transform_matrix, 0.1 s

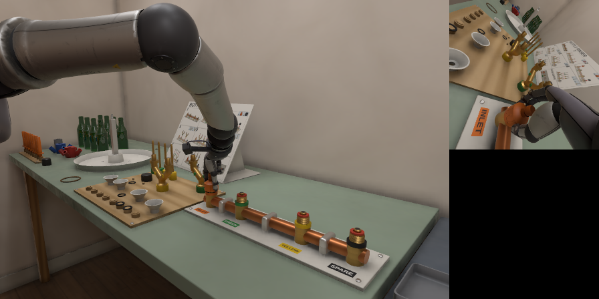R 472 -295 62, 1 1 -100, 74 67 1, 29, tips 6 18 104, 22 59 105, 5 60 105, -8 36 47. Base. Camera -184 -717 318, 85 49 -20, 50 -87 -1
matrix: -0.673 0.740 0.010 0.472 0.740 0.672 0.006 -0.295 -0.003 0.012 -1.000 0.062; gripper: 0.029; thumb: 0.006 0.018 0.104; index: 0.022 0.059 0.105; middle: 0.005 0.060 0.105; ring: -0.008 0.036 0.047
base: 0.000 0.000 0.000

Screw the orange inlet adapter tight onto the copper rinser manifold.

matrix: -0.666 0.746 0.007 0.472 0.746 0.666 0.003 -0.295 -0.003 0.007 -1.000 0.061; gripper: 0.015; thumb: 0.004 0.017 0.104; index: 0.021 0.058 0.105; middle: 0.005 0.061 0.106; ring: -0.008 0.035 0.047
